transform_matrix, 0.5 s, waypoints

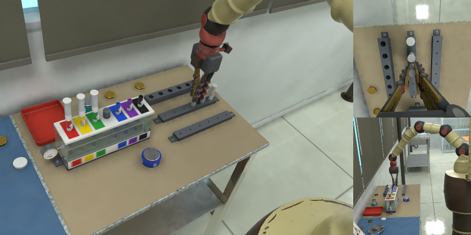R 701 -99 68, 0 0 -100, -99 -16 0, 14. Camera 0 447 782, 59 -41 -69, -43 -89 16
matrix: 0.162 -0.987 -0.002 0.701 -0.987 -0.162 -0.001 -0.099 0.001 0.002 -1.000 0.068; gripper: 0.014

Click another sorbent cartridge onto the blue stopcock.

matrix: 0.162 -0.987 -0.001 0.699 -0.987 -0.162 -0.003 -0.089 0.003 0.002 -1.000 0.119; gripper: 0.008
